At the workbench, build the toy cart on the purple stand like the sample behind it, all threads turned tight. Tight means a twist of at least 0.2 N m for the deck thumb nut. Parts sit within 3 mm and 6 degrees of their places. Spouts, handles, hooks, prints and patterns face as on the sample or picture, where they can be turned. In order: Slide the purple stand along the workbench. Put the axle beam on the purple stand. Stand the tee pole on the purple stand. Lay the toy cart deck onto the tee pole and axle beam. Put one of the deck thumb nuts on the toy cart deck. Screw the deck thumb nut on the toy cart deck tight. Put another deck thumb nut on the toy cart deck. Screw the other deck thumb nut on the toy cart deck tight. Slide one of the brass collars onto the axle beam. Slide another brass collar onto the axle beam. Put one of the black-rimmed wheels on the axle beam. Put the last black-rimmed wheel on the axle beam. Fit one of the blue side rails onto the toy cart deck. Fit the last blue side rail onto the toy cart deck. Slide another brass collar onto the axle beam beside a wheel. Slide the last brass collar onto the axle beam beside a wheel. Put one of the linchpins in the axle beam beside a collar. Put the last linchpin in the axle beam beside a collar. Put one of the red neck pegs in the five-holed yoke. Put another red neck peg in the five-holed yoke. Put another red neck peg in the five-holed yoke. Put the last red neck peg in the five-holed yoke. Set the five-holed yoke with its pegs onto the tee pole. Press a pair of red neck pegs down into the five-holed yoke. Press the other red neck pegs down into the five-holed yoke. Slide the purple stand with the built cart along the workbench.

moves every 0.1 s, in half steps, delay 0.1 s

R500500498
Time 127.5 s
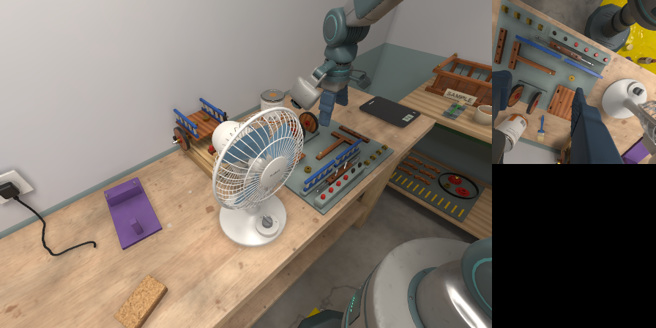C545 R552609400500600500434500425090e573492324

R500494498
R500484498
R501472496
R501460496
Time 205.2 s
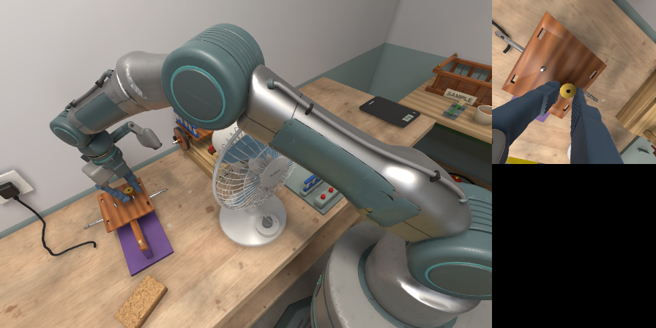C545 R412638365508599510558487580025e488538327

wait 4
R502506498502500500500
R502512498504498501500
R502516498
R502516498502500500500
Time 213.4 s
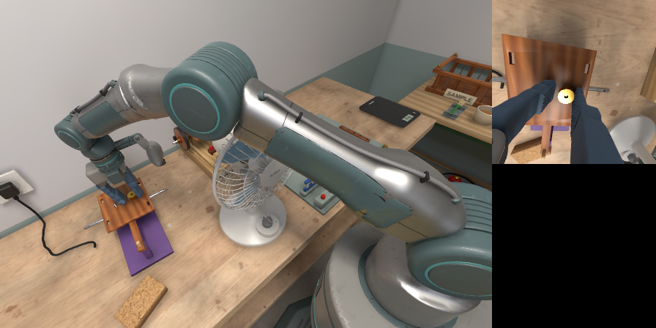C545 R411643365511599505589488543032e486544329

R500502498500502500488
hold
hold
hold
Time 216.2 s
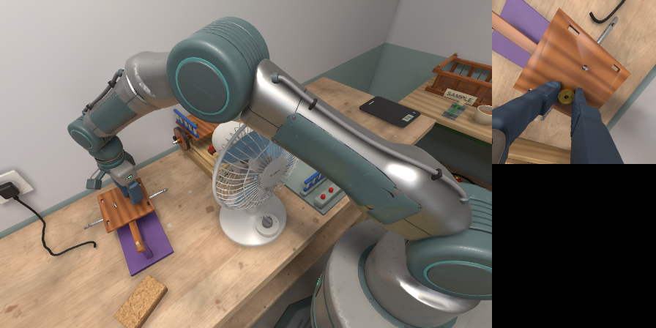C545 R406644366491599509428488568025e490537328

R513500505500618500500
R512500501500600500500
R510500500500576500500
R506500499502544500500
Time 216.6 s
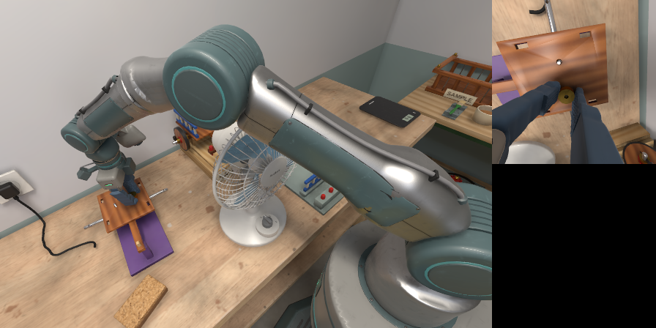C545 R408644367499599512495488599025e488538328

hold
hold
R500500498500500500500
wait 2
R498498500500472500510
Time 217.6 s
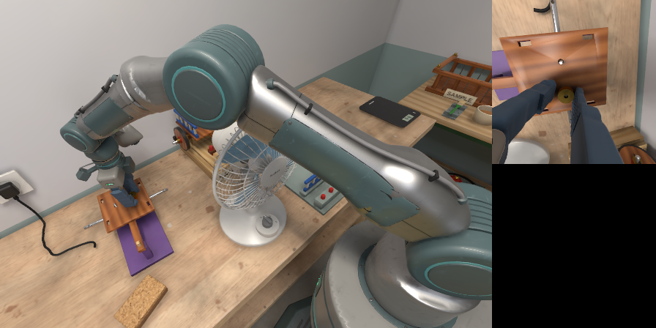C545 R407643367497599512473488596032e488538328

R492496490500378502500
R493498486500378500500
R495500487500378500500
R499502485498378500500
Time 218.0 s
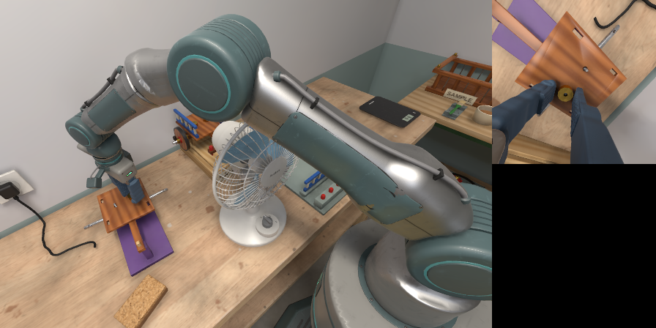C545 R405642365489599506410488543032e490536328

R504500484498378502500
R506500483498378502500
R510500484498378500500
R513502487498378500500
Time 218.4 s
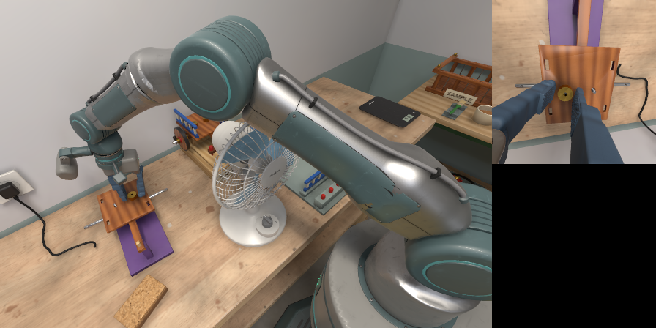C545 R405642362489599496409488459032e490537330

R515500489498378500500
R516500491498380500500
R517500496500380500500
R518502500500378500500
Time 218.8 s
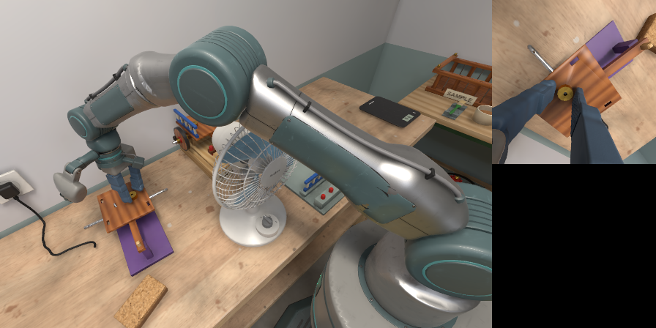C545 R407641360497599489472488405032e489540331

R518500502498378500500
R517502506498378500500
R517502508500378500500
R514502511500378500500
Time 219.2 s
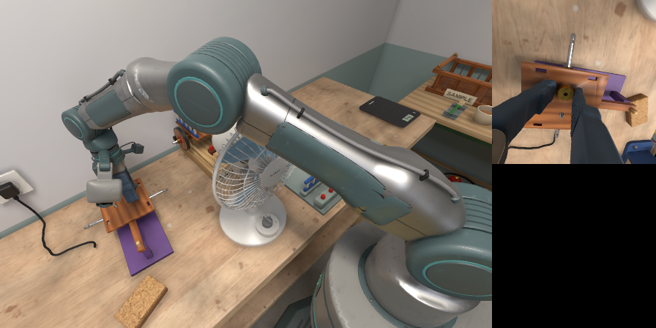C545 R410642360506599490555488417032e487544331

R509502512500380500500
R507506516500380500500
R505508515500382500500
R499508512500400498500
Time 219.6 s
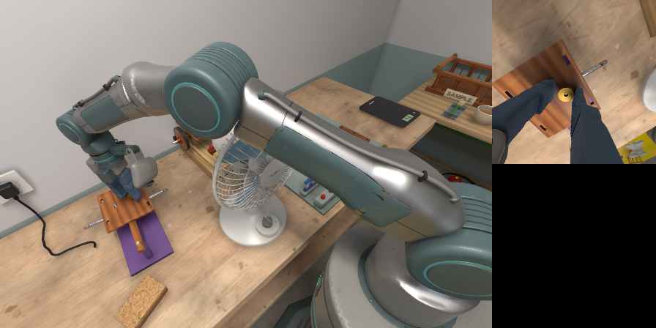C545 R412642363511599498599488488032e486544330

R496508507502424500500
R497504503502458500500
R500502500
R500502500500498500500
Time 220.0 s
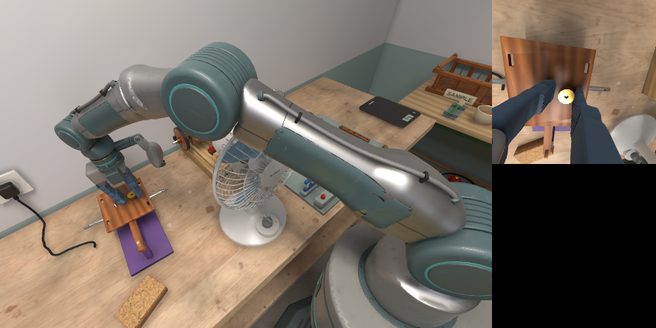C545 R411644365511599505590488542032e486544329

hold
hold
R500500498
R500500498500502500488
hold
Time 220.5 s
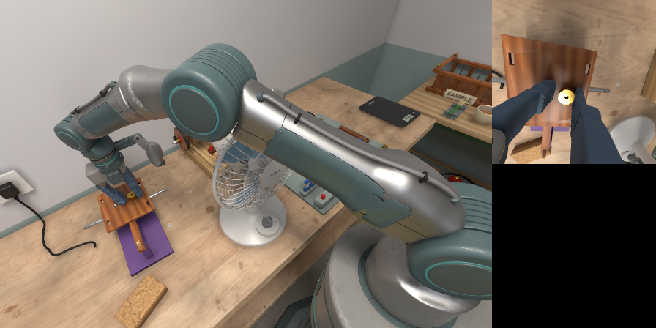C545 R411644365511599505589487543032e485544329

hold
hold
R502500498500504502500
R503500497500526502500
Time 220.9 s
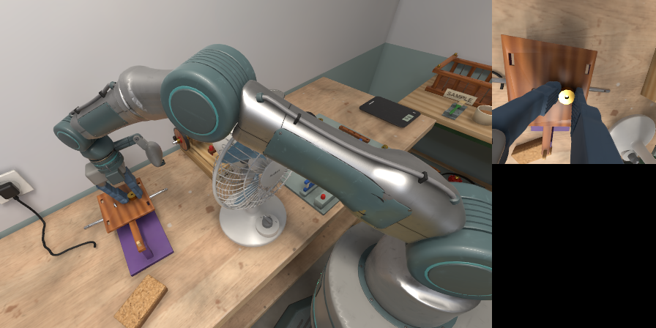C545 R411644365512599505590487542024e485545329

R504500493500554500495
R503500488500586500500
R501500486502610500500
R499500485502620500500
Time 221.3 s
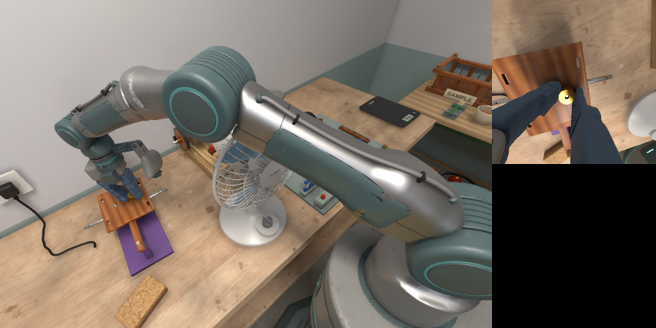C545 R411644363512599500599488499023e485545330

R497500487500622500500
R494500488500622502500
R492500490500622502500
R490500491500622500500
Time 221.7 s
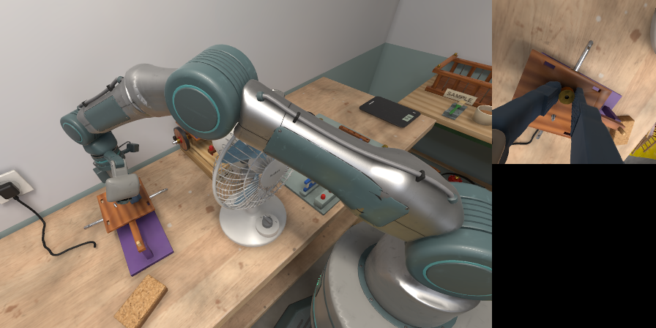C545 R410644361508599491564488424023e486546331

R489500495500622500500
R488500497500620500500
R487500501502620502500
R489500504502622502500
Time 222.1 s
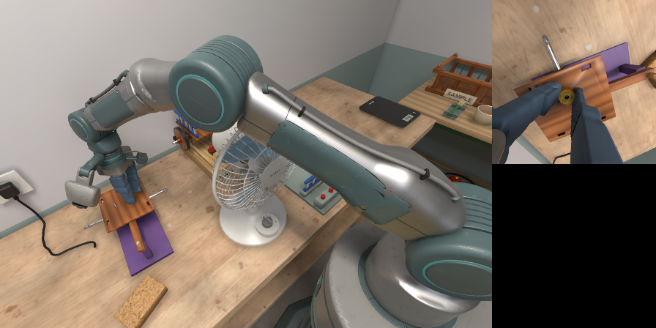C545 R408644360499599488483488402023e488543332

R490500506502622500500
R492500508500622500500
R495500511500620500500
R497500512502622500500
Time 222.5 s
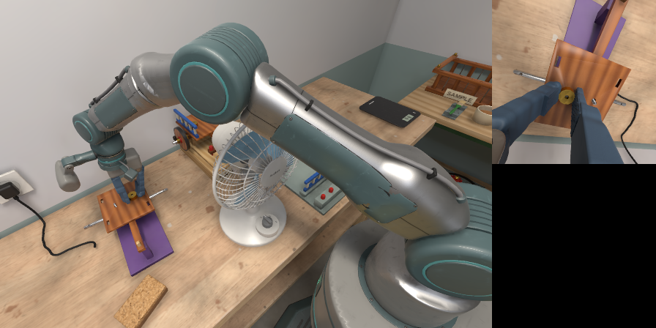C545 R405644362490599494414488450023e489539331

R501500513502622500500
R503500513502622500500
R506500512502622500500
R508500512502622500500
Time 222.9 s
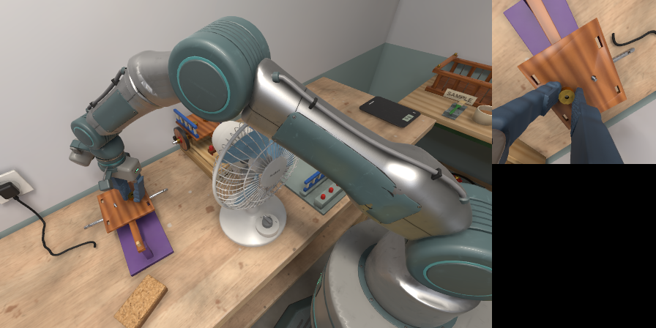C545 R405644364489599504406488532023e490537329

R510500510502622500500
R513500507500622500500
R515500506500618500500
R514500503502600500500
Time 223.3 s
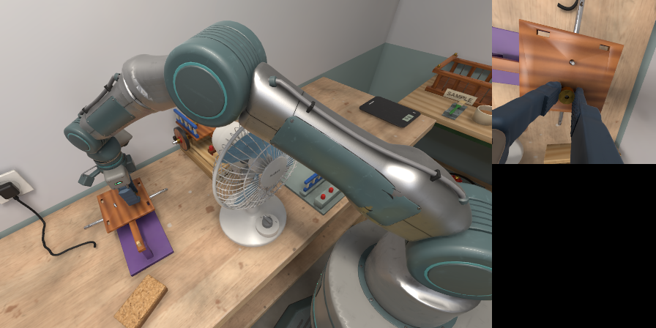C545 R407644366495599511464488592023e489537328

R510500500502576500500
R506500499500542500500
R504500499500516498500
hold
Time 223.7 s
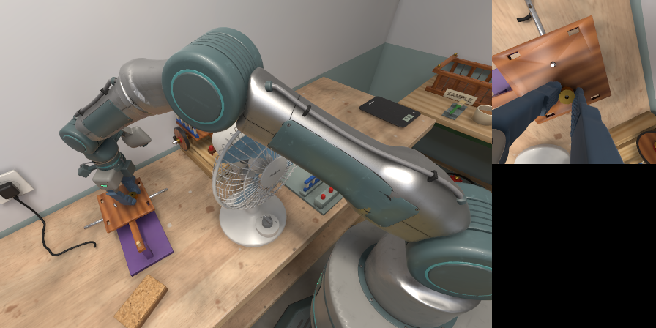C545 R408644367501599512508488599023e488539327

hold
R500498500500474500510
R496496501500444500509
R492492500500414500500
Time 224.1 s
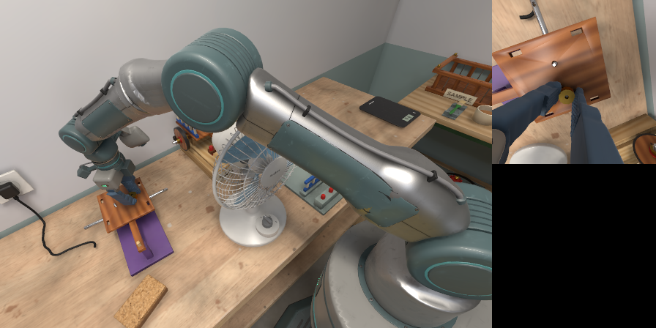C545 R408644367500599512497488599023e488539327

R488490497500394502500
R487492495498382502500
R490496491500380500500
R492498488500380500500
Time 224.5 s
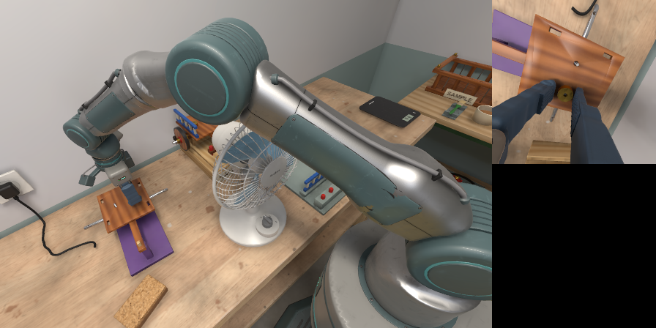C545 R405642366492599509430488570032e489537328

R497500485500382502500
R499500485498382502500
R502500484498380502500
R506500483498380500500
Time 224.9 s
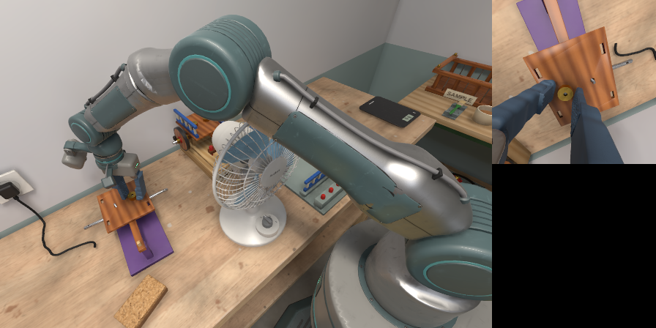C545 R404642363488599500401488494032e490536329

R510500484500380500500
R511502486498380500500
R515502489498380500500
R516502493498382500500
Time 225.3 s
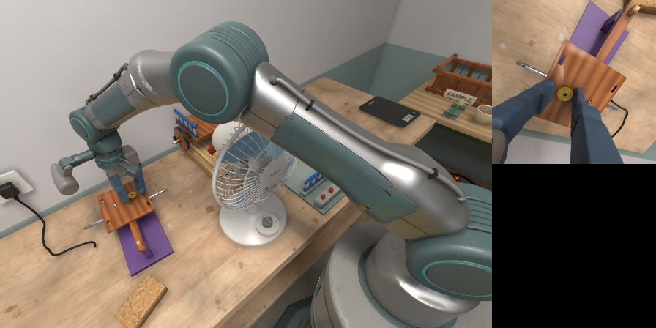C545 R405642360492599492431488428032e490538331

R518500494498382500500
R519500498498380500500
R518500500500380500500
R517502506500382500500
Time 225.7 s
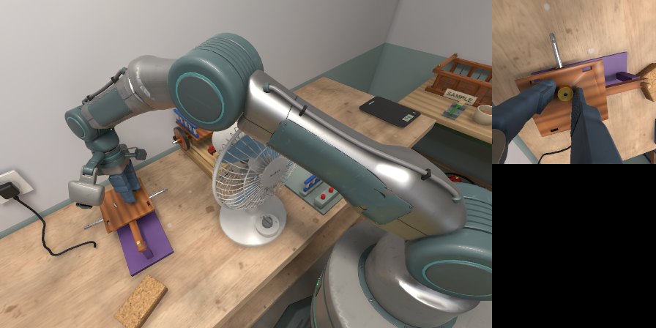C545 R409642360502599488519488403032e488542332

R517504508498382500500
R514508511498380500500
R510508510500384500500
R506508510500402500500
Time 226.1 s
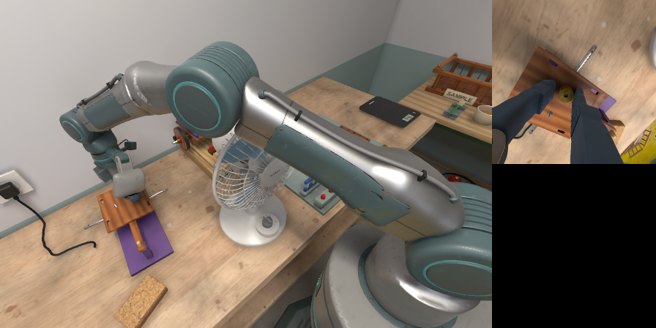C545 R411643362510599493586488450032e486545331

R502506509500426500500
R501504506500458500500
hold
hold
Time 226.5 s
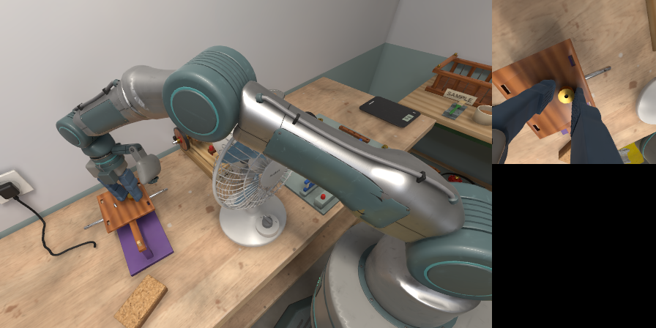C545 R412644363512599499599488493032e485546330

R502502500502502500500
hold
hold
R500500500500502500487
hold
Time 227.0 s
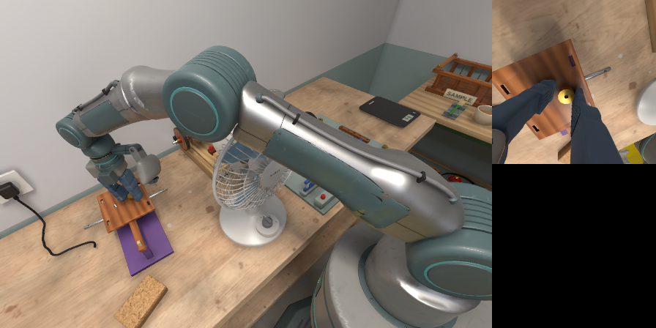C545 R412644363512599499599488492032e485546330

hold
hold
hold
hold
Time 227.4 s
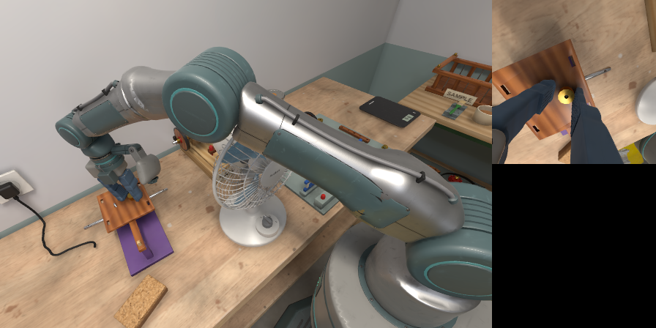C545 R412644363513599499599487492032e485546330

hold
hold
R502500498500504502500
R501502496500526500494
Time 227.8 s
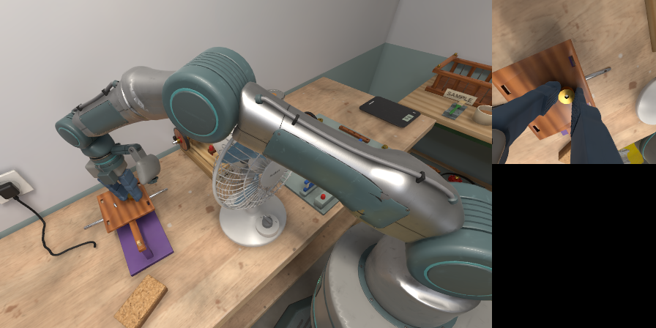C545 R411644363512599499599488491024e485546330

R501502494500554500500
R498500491500584500500
R496502489500606500500
R494502490500616500500
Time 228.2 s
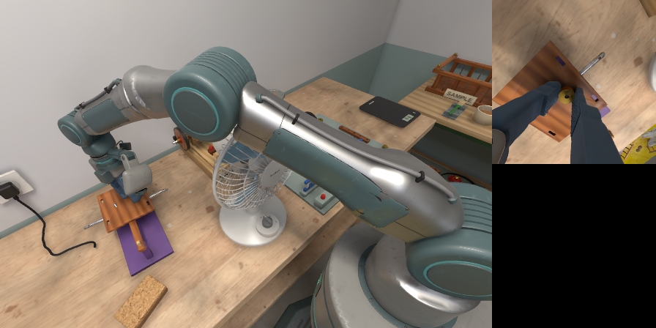C545 R411644362511599494586488450024e485546331

R492502492502618500500
R491502494502620500500
R491502496500620502500
R490500500500620502500
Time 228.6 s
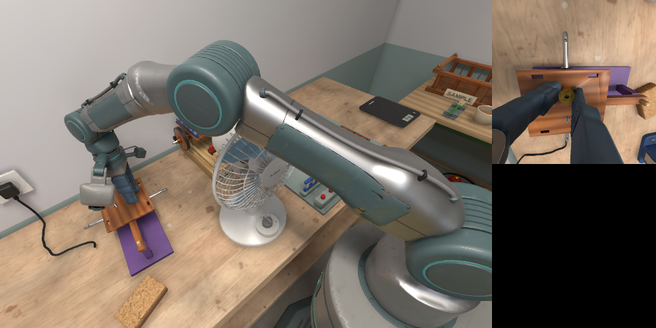C545 R409644360504599489530489405024e487544332

R489500502500620500500
R489500504500618500500
R490500506502618500500
R494500509502618500500
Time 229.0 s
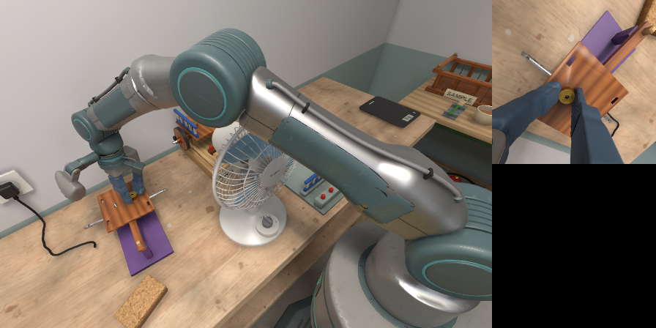C545 R406644361493599490440488421023e489541332

R495500511502620500500
R497500512502620500500
R499500512502620500500
R503500513502618500500
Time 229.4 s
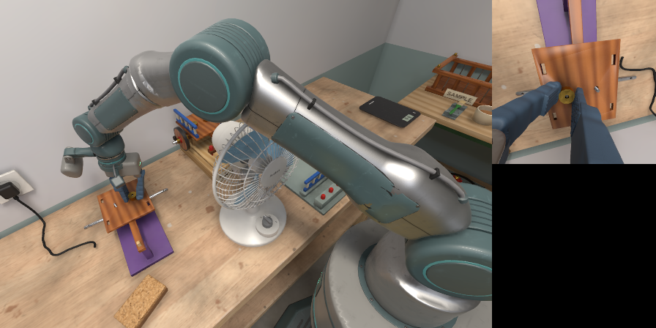C545 R405644363488599499401488493023e490537330

R506500512502618500500
R508500510502620500500
R510500509502620500500
R513500507502620500500
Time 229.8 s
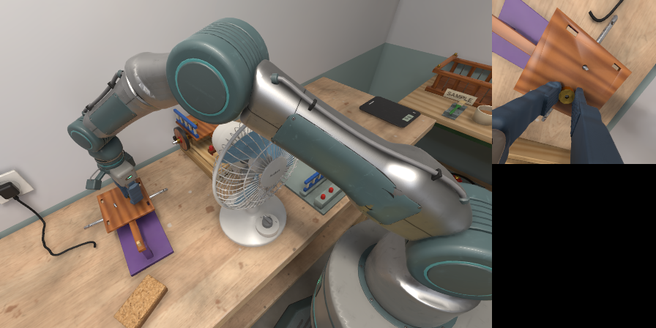C545 R406644365491599508422488562023e489537328

R513500505502616500500
R512500503500598500500
R510500500500574500500
R506500499500542500500
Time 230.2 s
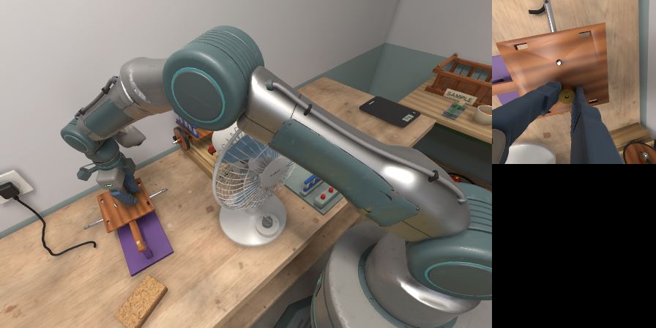C545 R408644367499599512496488599023e488539328

R504500499502516500500
hold
hold
hold
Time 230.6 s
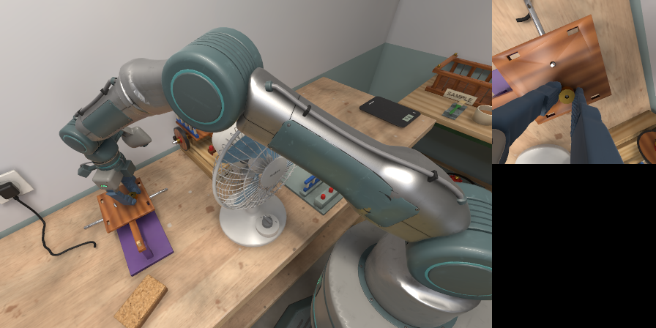C545 R408644367501599512508488599023e488539327

R498498502502476500510
R495496503504448499509
R491492502504418501500
R488490499504398501500
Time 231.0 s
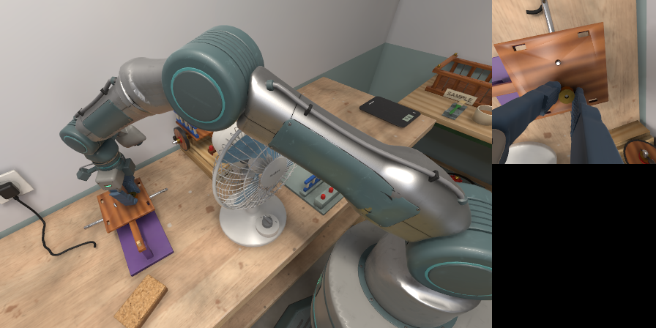C545 R407643367498599514484486598031e488539327

R489492493502386502500
R490496490502384502500
R494498488500386502500
R495500487500386500500
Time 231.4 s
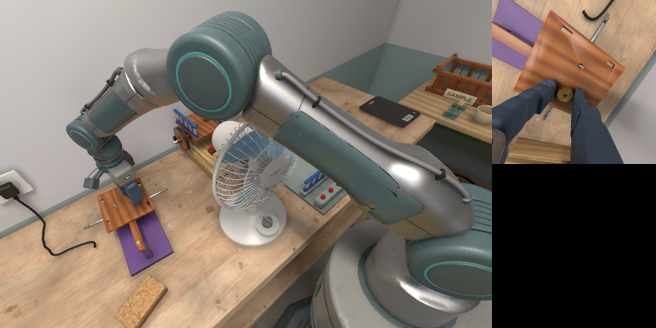C545 R405642366487599509419484557032e490535328

R497502485498386500500
R502500484498384502500
R506500485498384502500
R507498485500384502500
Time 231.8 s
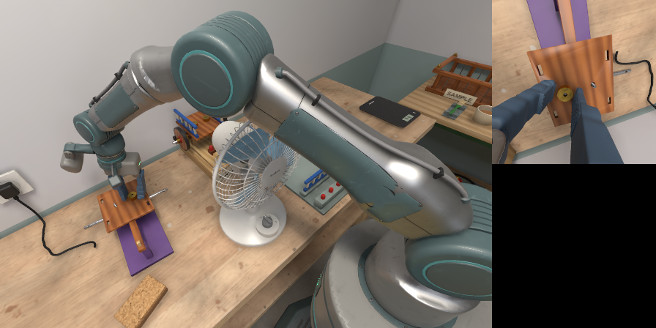C545 R404642363485599497403485480032e491535330

R509500486500386500500
R513500487498386500500
R515502489498386500500
R518502494498384500500
